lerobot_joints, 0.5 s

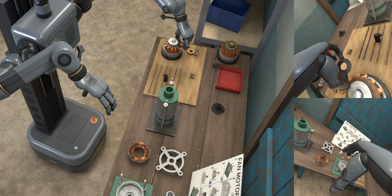R joints 40 102 -1 128 97 -85 48, 478 -288 1185, 0 0 -100, 100 0 0, 96, tips 17 -13 122, 29 106 123, 6 107 125, -18 107 121. L joints 95 95 -107 102 116 -36 -18, 595 388 931, 1 1 -100, -86 52 0, 24, tips 17 -19 108, 26 -74 109, 6 -45 65, -13 -42 58. Torso joints 590. Base. Camera 877 -877 2143, -20 56 -80, 91 41 5
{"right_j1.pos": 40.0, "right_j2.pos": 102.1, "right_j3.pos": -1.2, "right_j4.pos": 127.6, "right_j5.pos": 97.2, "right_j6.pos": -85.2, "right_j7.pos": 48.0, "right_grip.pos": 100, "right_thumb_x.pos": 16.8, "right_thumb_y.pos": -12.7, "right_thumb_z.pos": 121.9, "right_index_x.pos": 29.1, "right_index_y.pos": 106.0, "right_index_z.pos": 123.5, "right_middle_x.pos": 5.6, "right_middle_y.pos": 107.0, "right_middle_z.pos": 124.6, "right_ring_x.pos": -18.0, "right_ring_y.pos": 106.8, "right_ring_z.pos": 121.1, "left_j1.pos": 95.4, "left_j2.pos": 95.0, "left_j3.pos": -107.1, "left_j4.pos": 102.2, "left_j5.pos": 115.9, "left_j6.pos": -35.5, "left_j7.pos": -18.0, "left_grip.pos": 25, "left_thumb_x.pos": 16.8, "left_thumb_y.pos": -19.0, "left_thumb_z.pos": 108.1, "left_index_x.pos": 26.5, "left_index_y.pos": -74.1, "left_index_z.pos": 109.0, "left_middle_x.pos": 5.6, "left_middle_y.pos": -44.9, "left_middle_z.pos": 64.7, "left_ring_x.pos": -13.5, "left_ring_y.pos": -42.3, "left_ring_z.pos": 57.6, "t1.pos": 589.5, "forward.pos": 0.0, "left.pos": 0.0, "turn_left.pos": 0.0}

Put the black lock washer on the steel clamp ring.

{"right_j1.pos": 40.1, "right_j2.pos": 102.0, "right_j3.pos": -1.4, "right_j4.pos": 127.6, "right_j5.pos": 97.0, "right_j6.pos": -85.2, "right_j7.pos": 48.0, "right_grip.pos": 100, "right_thumb_x.pos": 16.8, "right_thumb_y.pos": -12.7, "right_thumb_z.pos": 121.9, "right_index_x.pos": 29.1, "right_index_y.pos": 105.9, "right_index_z.pos": 123.5, "right_middle_x.pos": 5.6, "right_middle_y.pos": 107.0, "right_middle_z.pos": 124.6, "right_ring_x.pos": -18.0, "right_ring_y.pos": 106.8, "right_ring_z.pos": 121.1, "left_j1.pos": 92.8, "left_j2.pos": 105.7, "left_j3.pos": -106.5, "left_j4.pos": 108.3, "left_j5.pos": 117.9, "left_j6.pos": -36.8, "left_j7.pos": -24.9, "left_grip.pos": 9, "left_thumb_x.pos": 18.1, "left_thumb_y.pos": -21.4, "left_thumb_z.pos": 106.8, "left_index_x.pos": 26.7, "left_index_y.pos": -71.3, "left_index_z.pos": 107.9, "left_middle_x.pos": 5.6, "left_middle_y.pos": -45.0, "left_middle_z.pos": 64.7, "left_ring_x.pos": -13.3, "left_ring_y.pos": -41.6, "left_ring_z.pos": 58.2, "t1.pos": 589.5, "forward.pos": 0.0, "left.pos": 0.0, "turn_left.pos": 0.0}
